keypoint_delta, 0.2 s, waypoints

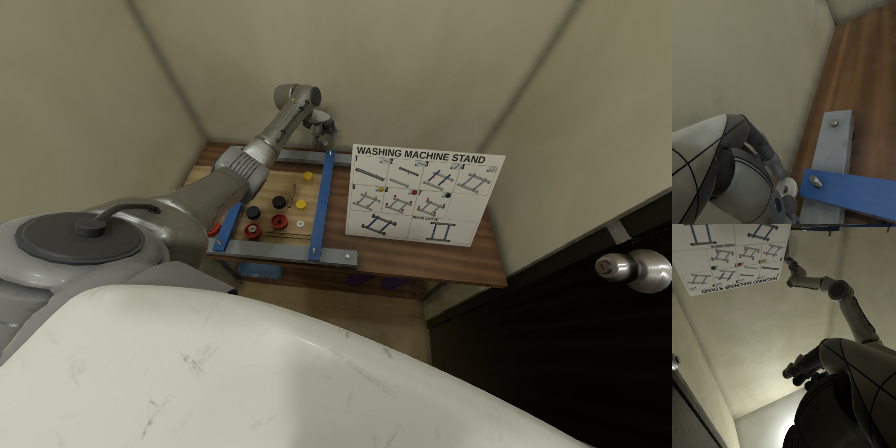R 280 527 -153, 50 -82 28, -60 -9 80, 104, tips 9 -10 133, 25 112 135, 7 113 135, -11 113 131. L -47 620 758, -1 100 -1, -81 -1 -59, 9, tips 17 -34 122, 18 -71 124, 7 -48 72, -11 -45 64. Base. Camera 718, 0 85 53, 100 0 0

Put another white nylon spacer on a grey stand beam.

R499500500500499500500499500t500500500i500500500m500500500r500500500 L507497504507500507493500497t500494498i501505498m500500498r500499498 B500500499
